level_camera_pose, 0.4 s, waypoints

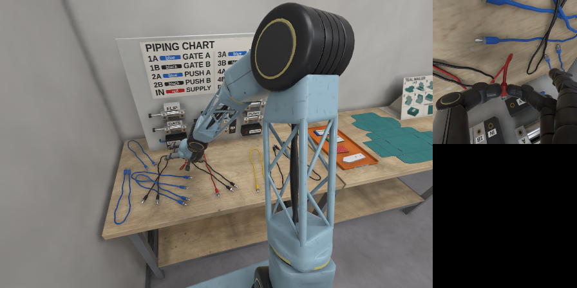R -152 658 672, -32 84 44, -93 -37 4, 6, tips 0 -17 158, 30 92 177, 0 12 162, -30 93 177. Base. Head -16 40. Camera 749, 0 64 77, 100 0 0
R462665418468584544407463504006t500500500i500500500m500500500r500500500 B500500500 E500500

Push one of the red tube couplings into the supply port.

R461665421462584539408462493000t500511493i500502499m500482488
